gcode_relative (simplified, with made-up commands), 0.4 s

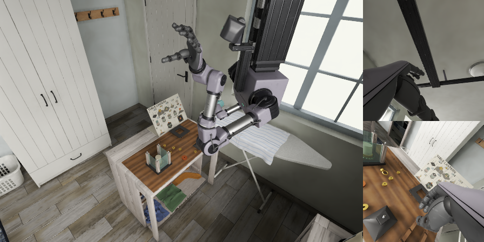R 210 -380 211, 2 0 -100, 86 -51 2, 16, tips 15 31 124, 22 62 125, 5 62 126, -11 40 66, -27 37 59. L 512 331 1127, 86 44 25, 36 -18 -92, 96, tips 15 12 123, 26 -105 124, 5 -106 125, -16 -106 122, -40 -102 103. Base. Camera 548 992 1322, -9 -79 -61, -99 11 0

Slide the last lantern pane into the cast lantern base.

T1 G91 G1 X-83.2 Y1.9 Z-21.4 A0.0 B1.1 C-15.2 S16.1
